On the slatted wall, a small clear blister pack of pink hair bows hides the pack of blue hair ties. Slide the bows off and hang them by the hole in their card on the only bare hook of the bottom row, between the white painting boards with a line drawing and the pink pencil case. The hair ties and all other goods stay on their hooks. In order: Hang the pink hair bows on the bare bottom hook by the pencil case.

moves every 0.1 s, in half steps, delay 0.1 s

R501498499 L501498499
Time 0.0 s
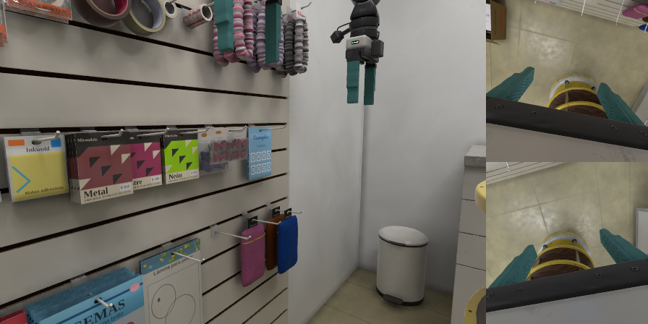C508 R577491443500600500564500577110e646389400 L505475377500600500564500577110e575392324

L504506504503496503500
L507516513510492507496
L508524523518486510500
L509530530524482513493
L510534531525480515500
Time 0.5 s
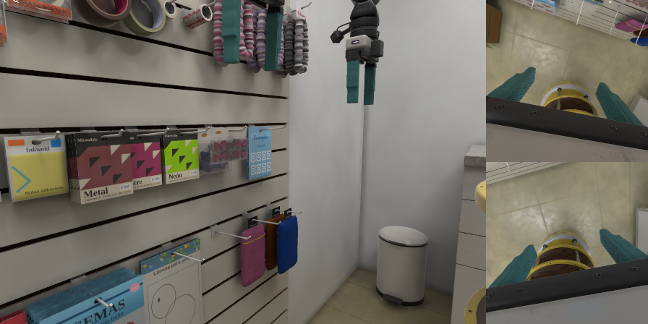C508 R577491443500600500564500577110e646389400 L506481382492599511556495583103e579389321

L510532531525478515500
L508532531527478513500
L506532533527478511495
L508530531527478508500
L508528531527478508497
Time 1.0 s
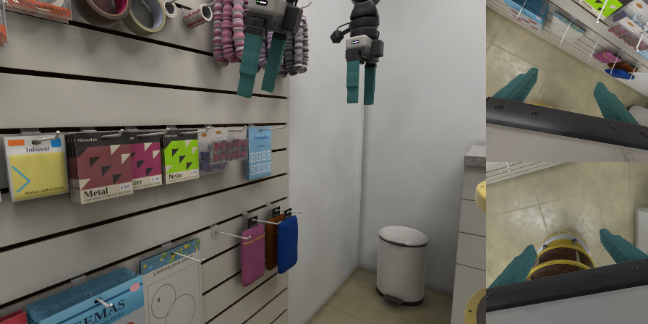C508 R577491443500600500564500577110e646389400 L508490391477592531539479590098e583387317

L506528530528478509500
L505528531528478506500
L505528531527478505500
L503528530527478505495
L503526530530478505500
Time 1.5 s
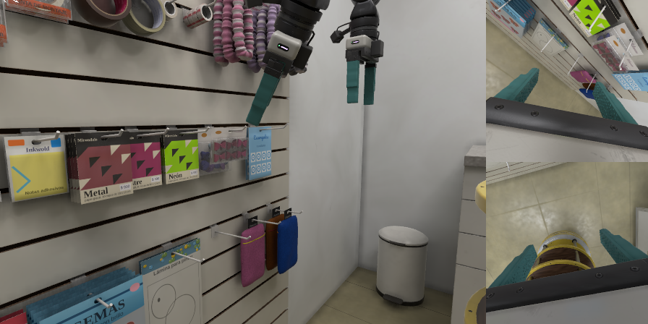C508 R577491443500600500564500577110e646389400 L509499400463580547521458588090e582388319

L501524530530478505497
L501524530528478504500
L501524530530480502500
L501524530531480501500
L501522530531480501500
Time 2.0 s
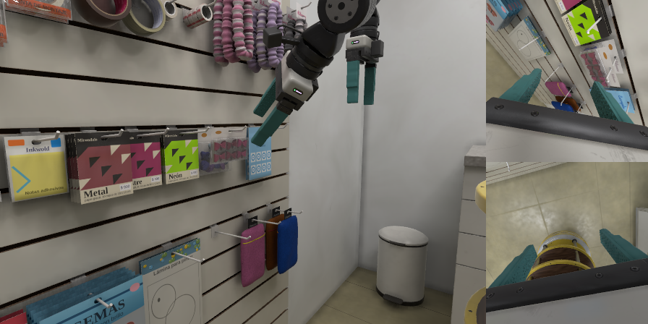C508 R577491443500600500564500577110e646389400 L509505408451566557506437577087e573392320

L501520530530482502500
L498520530530482502497
L496520528531482501500
L496520528531484501500
L495518527532484502500
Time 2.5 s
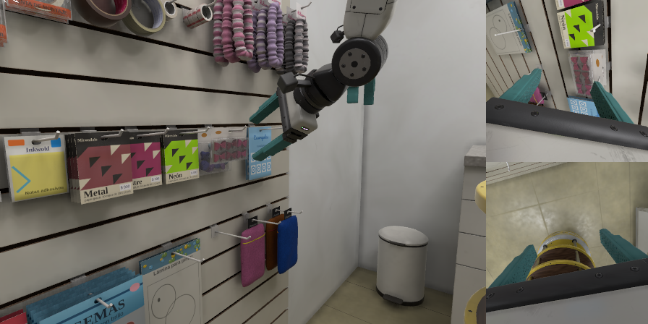C508 R577491443500600500564500577110e646389400 L507512417439546564494416554084e555405329

L495516527532484502500
L496514525532484502500
L496514525534486504500
L492512524534486504500
L491512522532486505500
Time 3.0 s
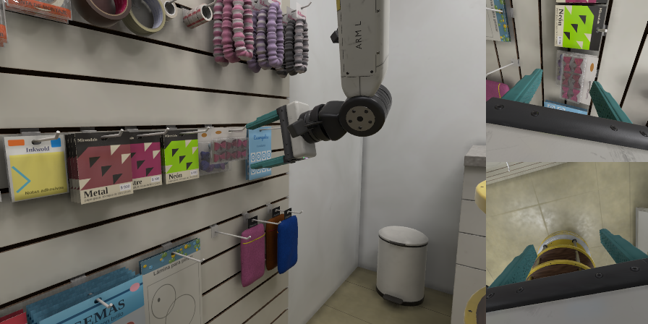C508 R577491443500600500564500577110e646389400 L506517424429526566490404527084e543420338

L495508518528490506500
L500506511521492505500
L500502506513496502500
hold
hold
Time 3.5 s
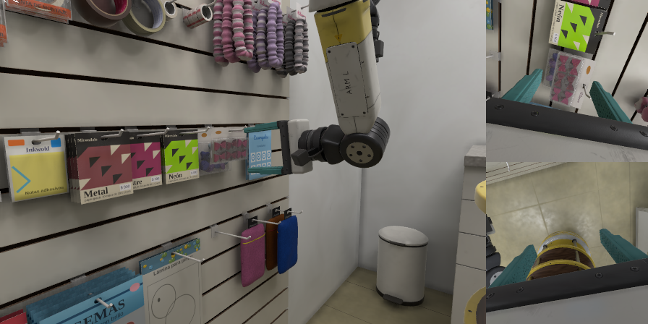C508 R577491443500600500564500577110e646389400 L504519428424511564491401507084e536435345

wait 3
L503496497
hold
hold
L499500501
L488504511503500506500
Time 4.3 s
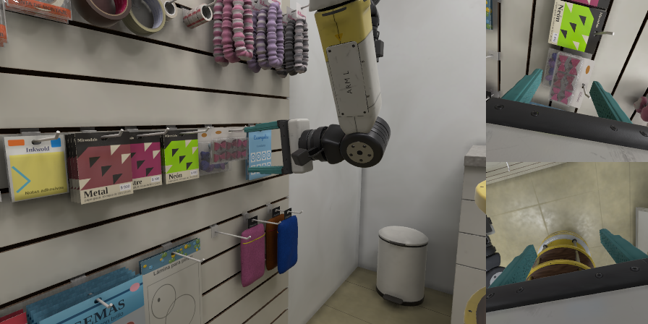C508 R577491443500600500564500577110e646389400 L505518428424511564492401507084e536435345

L478506523505500509500
L468506536508500509500
L461506543511500512500
L456504544511500514500
L455500543510500513500
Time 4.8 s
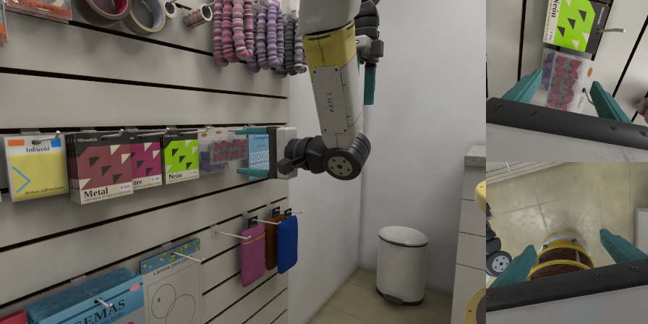C508 R577491443500600500564500577110e646389400 L496520437423499564501400500084e533446351

L462496536510500510500
L472494526507500507500
L480494516504500504500
L488496508503500503500
L497498503
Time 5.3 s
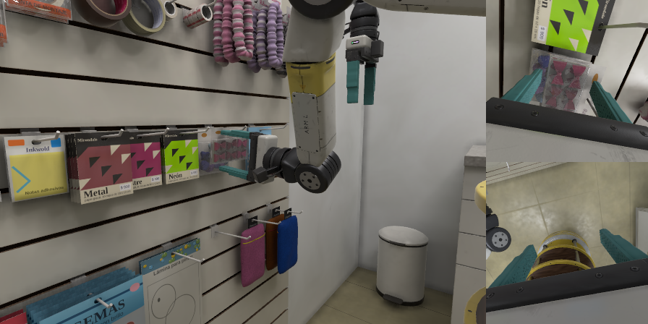C508 R577491443500600500564500577110e646389400 L487520445423489563508401493084e532453355

L500498500
hold
L501498499501500501475
hold
L501498499500500500500
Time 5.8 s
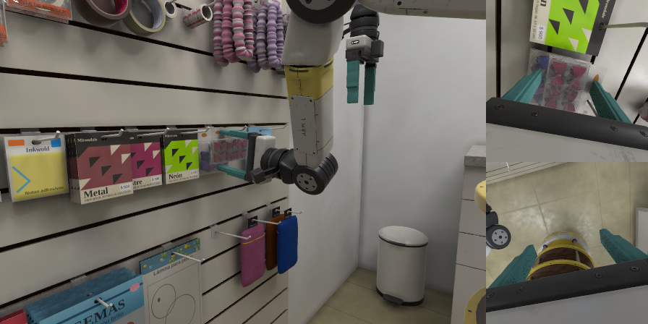C508 R577491443500600500564500577110e646389400 L486520445424488563509401492075e532453355

hold
L501498499500500500492
hold
hold
L501498499500500500505
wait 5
L509498489493500490500
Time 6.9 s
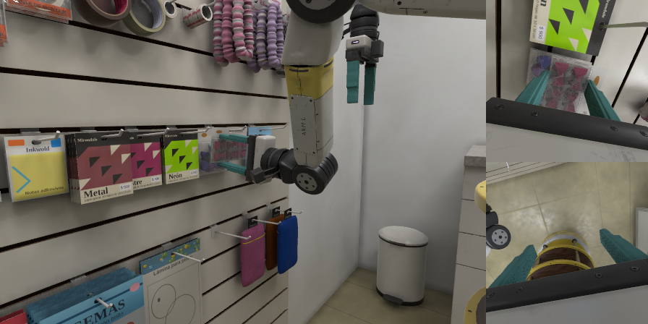C508 R577491443500600500564500577110e646389400 L486520445424488563509401493062e532453355

L519496479486500483500
L528494474484500480500
L533494474484500477500
L535496473484500477500
L532494473485500478500
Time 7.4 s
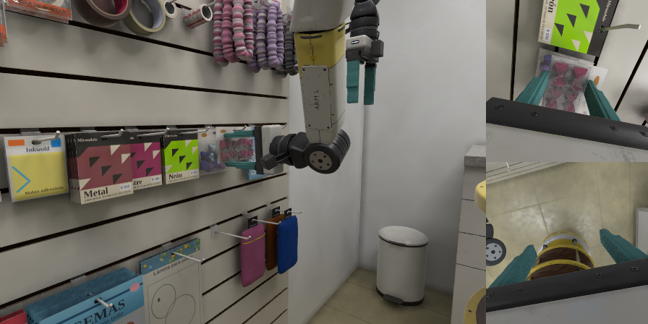C508 R577491443500600500564500577110e646389400 L493519439423510564491401506062e536437348

L529494475485500478500
L527492480485500478500
L523488481490500487500
L520484484
R501500499 L520480484
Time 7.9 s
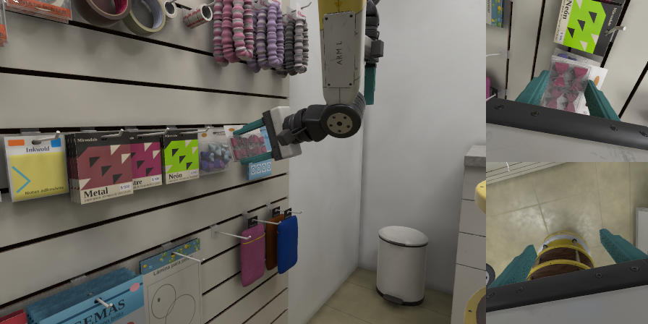C508 R577491443500600500564500577110e646389400 L500517433427530561475405517062e541424341

L523482481
L523496481
L522514482
L520542484
L519566488
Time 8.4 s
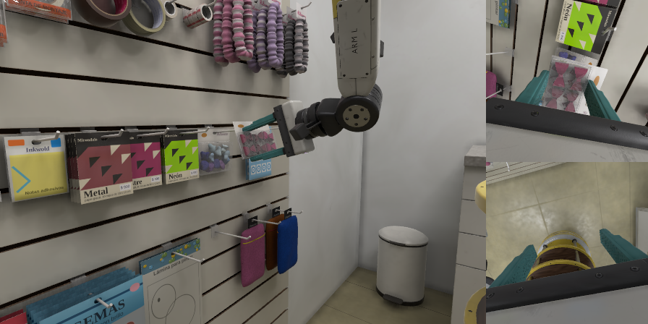C508 R577491443500600500564500577110e646389400 L505516429427530561475405517062e542423341

L514584492
L511594495
L510600496
L507600499
L504600502
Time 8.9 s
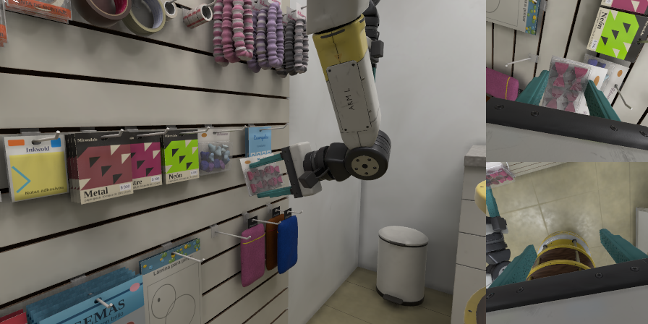C508 R577491443500600500564500577110e646389400 L509543427427529561476404517062e532449352

L503600503
L500598503
L498598504
L498598507
L497596508
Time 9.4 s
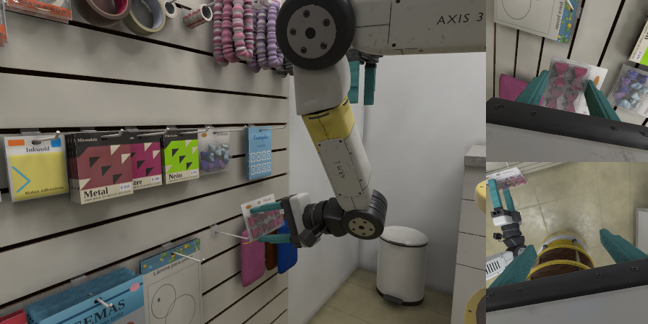C508 R577491443500600500564500577110e646389400 L509571429427529561476404517062e530476359

L494580505
L494562505
L494540505
L496522504
L499508501
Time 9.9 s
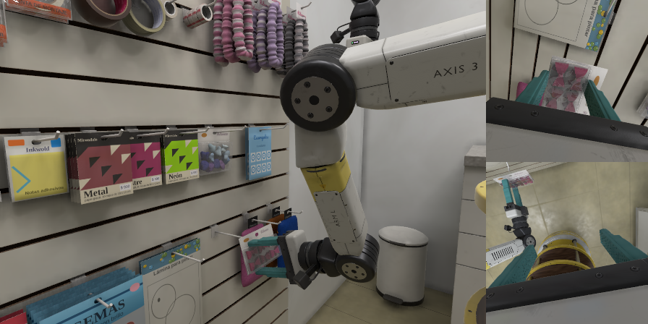C508 R577491443500600500564500577110e646389400 L507589431427529561476404517062e532490361

hold
hold
L491498503
L483500505500502500500
L484500507
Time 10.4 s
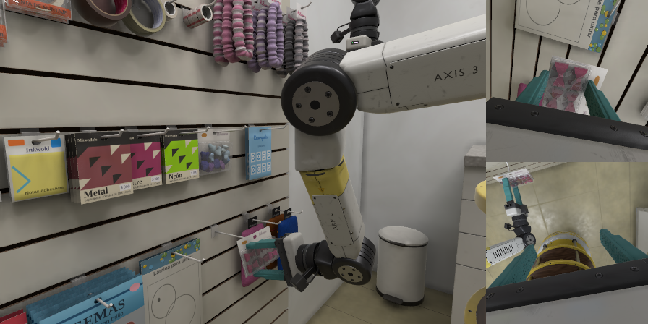C508 R577491443500600500564500577110e646389400 L505590432427529562476404517062e532491360

L490502507
L491506508
L491508508
L493508507
L490508507
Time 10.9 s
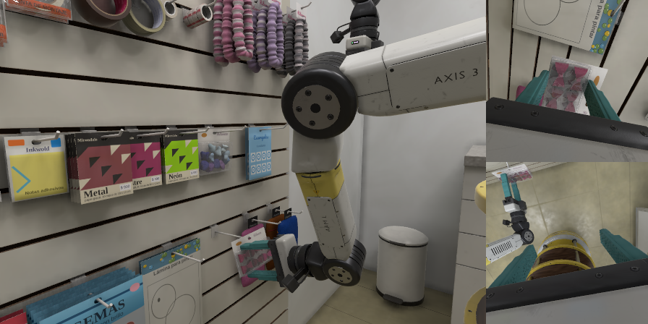C508 R577491443500600500564500577110e646389400 L502592434427530562476404517062e532492360

L486504511504500504500
L481502515510500510500
L477502519514502515500
L474502522516502517500
L472502523515500519500
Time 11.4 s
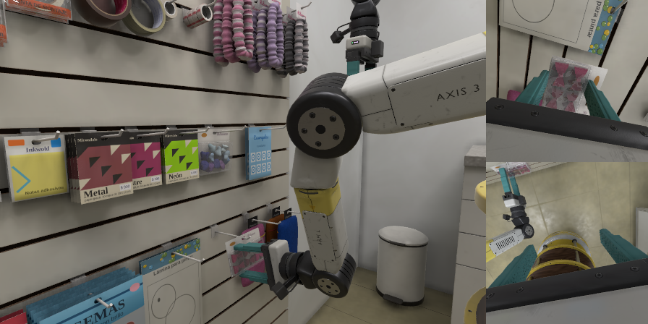C508 R577491443500600500564500577110e646389400 L495594439425516565486401508062e535502362

L474502522515500519500
L477500519515500519500
L480500516514500517500
L484500515514500515500
L487502512512500513500
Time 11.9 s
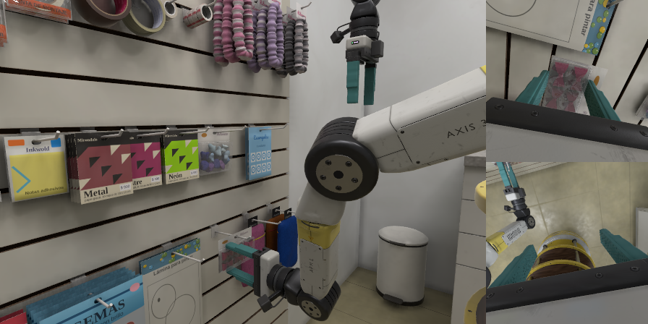C508 R577491443500600500564500577110e646389400 L489595445424496565501400496062e541516363

L493500504507500507500
hold
L501500499
hold
L501498499500500500526
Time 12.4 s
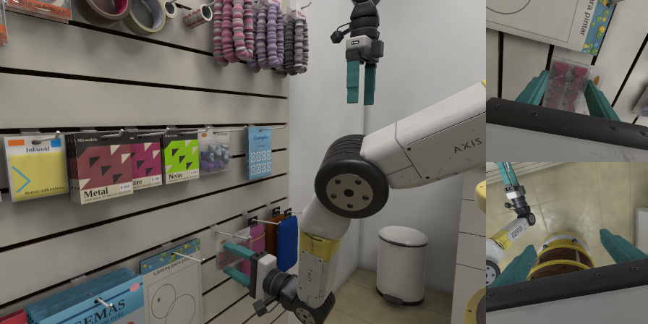C508 R577491443500600500564500577110e646389400 L488595446425490565506401491062e545523364

hold
hold
hold
L503498497
L514500489496500496500
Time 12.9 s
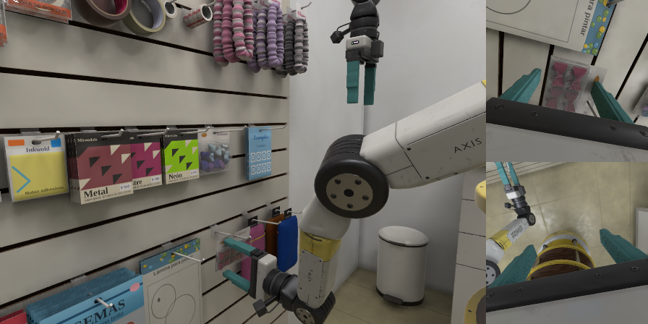C508 R577491443500600500564500577110e646389400 L488595446425490565506401491088e545522364

L529500475490498490500
L546498459485498484500e469436499
L561496448478498480500
L567490442477498478500
L565486444478498477500
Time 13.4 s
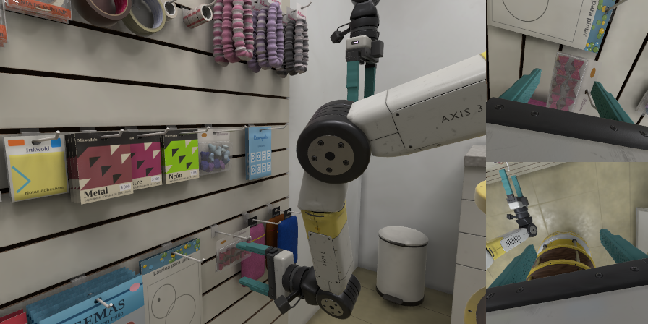C508 R577491443500600500564500577110e646389400 L502595434424513564489401508088e536504362

L548488457484500483500
L528490474490500490500
L513494488
L504498496499498499500
hold
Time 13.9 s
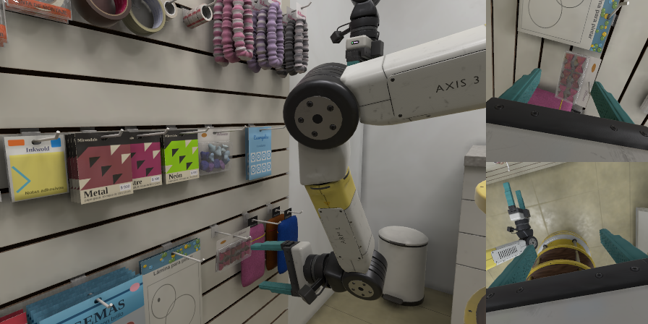C508 R577491443500600500564500577110e646389400 L509593428426526562480403516088e533496360

hold
hold
hold
hold
hold
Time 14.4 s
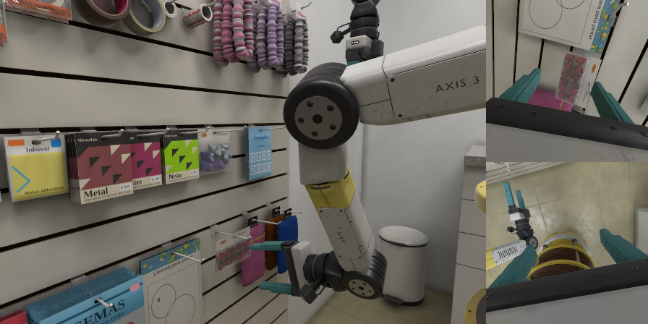C508 R577491443500600500564500577110e646389400 L509593428425526561480403516088e533496361

hold
hold
hold
hold
hold
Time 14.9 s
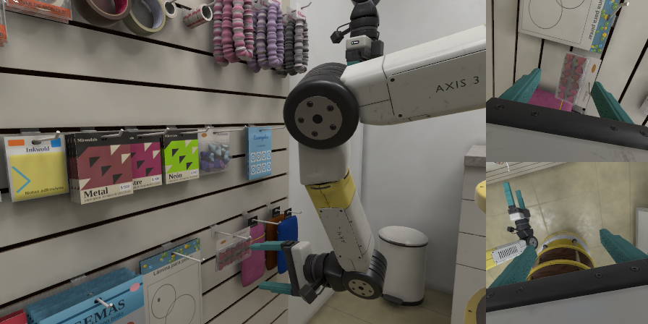C508 R577491443500600500564500577110e646389400 L509593428425526561480403516088e533496361

done
